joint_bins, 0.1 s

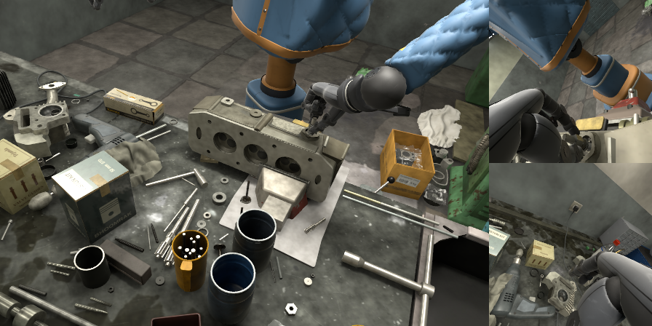R joints 106 0 -106 85 -112 74 -89, 524 79 366, 0 0 -100, 100 0 0, 96, tips 17 -13 122, 29 106 123, 6 107 125, -18 107 121. L joints 67 101 -106 108 -39 58 42, 221 425 186, 21 -23 -95, 29 94 -16, 2, tips 17 -34 124, 25 -61 125, 6 -45 64, -14 -43 57. Torso joints 503. Camera 712 892 647, -42 -61 -68, -87 49 9

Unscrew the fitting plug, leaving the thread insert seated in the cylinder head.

128 128 128 128 128 128 128 255 128 128 128 128 128 128 128 128 128 128 128 128 127 140 121 139 140 100 136 0 129 126 127 128 129 127 128 128 128 128 128 128 128
